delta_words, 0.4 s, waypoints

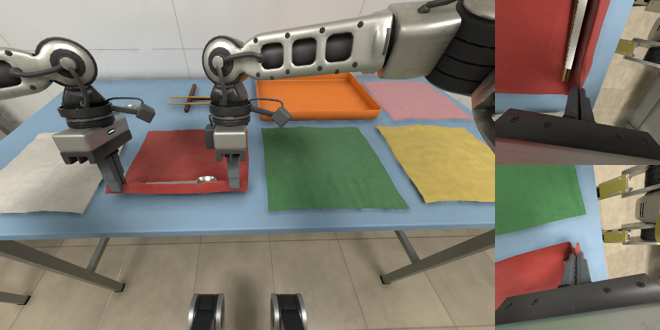R -26 305 225, 1 94 -35, 2 -35 -94, 2. L -255 305 219, 1 94 -34, 2 -34 -94, 2. Base. Head 0 49. Camera 344, 0 75 66, 100 0 0

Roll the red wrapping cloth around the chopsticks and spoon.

R left 1 up 2 away 15 tipnear 11 open 1 L up 2 away 14 tipnear 11 open 1 B500500500 E500500
